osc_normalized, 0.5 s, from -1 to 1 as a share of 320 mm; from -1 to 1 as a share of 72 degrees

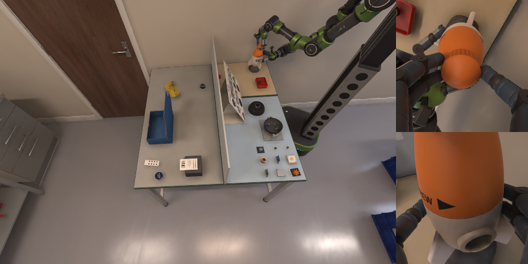R 603 -4 933, 94 23 -26, 23 -97 0, 79, tips 0 -47 145, 12 49 146, -12 50 146. L 611 -5 1035, 0 0 -100, 74 -67 0, 41, tips 0 29 146, 12 -29 147, -12 -28 147. Base. Camera 351 1461 2003, 29 -44 -85, -88 -47 -5

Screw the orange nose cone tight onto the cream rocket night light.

[0.000, 0.000, 0.000, 0.000, 0.000, 0.000, -0.02, 0.000, 0.000, 0.000, 0.000, 0.000, 0.000, 0.000, 0.000, 0.000, 0.000, 0.000, -0.001, 0.001, 0.001, -0.346, 0.67, 0.000, -0.074, -0.030, 0.000, 0.056, -0.021, 0.000, 0.056, -0.020, 0.000, 0.000, 0.000]
